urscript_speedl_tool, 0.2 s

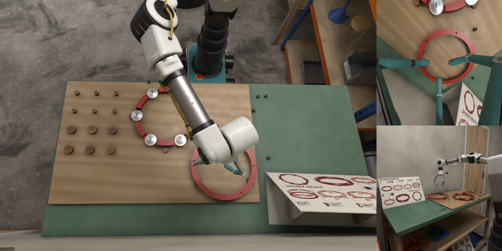R 152 884 185, -1 100 0, 96 1 29, 50, tips 0 -31 171, 27 16 170, -27 16 170. Base. Camera 1020, 5 94 33, 100 -6 0

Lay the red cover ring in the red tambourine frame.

speedl(in_tool([-0.005, 0.006, -0.003, 0.00, -0.02, 0.00]), a=5)
rq_move(182)
set_thumb([0.000, 0.000, 0.000])
set_index([0.000, 0.000, 0.000])
set_middle([0.000, 0.000, 0.000])
set_base([-0.002, 0.145, 0.01])
